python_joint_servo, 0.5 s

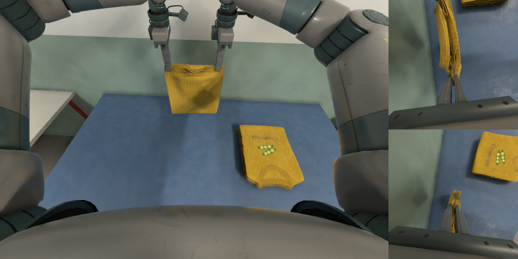R joints 98 23 -83 81 -89 98 -32, 699 -103 374, 7 -1 -100, -100 -1 -7, 9. L joints 109 23 -104 81 105 -85 -33, 699 123 374, 7 -1 -100, -100 -1 -7, 8. Torso joints 800. Base. Head 0 56. Camera 130 7 713, 55 0 -83, 0 -100 0
right.servo_j([1.702, 0.395, -1.457, 1.411, -1.547, 1.712, -0.558])
right.gripper.move(0.009)
left.servo_j([1.909, 0.404, -1.809, 1.418, 1.833, -1.478, -0.584])
left.gripper.move(0.008)
torso.move(0.800)
base.move(0.000, 0.000, 0.000)
head.move(0.001, 0.978)

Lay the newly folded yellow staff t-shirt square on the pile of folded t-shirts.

right.servo_j([1.702, 0.395, -1.456, 1.412, -1.547, 1.711, -0.557])
right.gripper.move(0.006)
left.servo_j([1.910, 0.404, -1.811, 1.420, 1.830, -1.478, -0.583])
left.gripper.move(0.005)
base.move(-0.028, -0.116, -0.016)
head.move(0.003, 0.978)
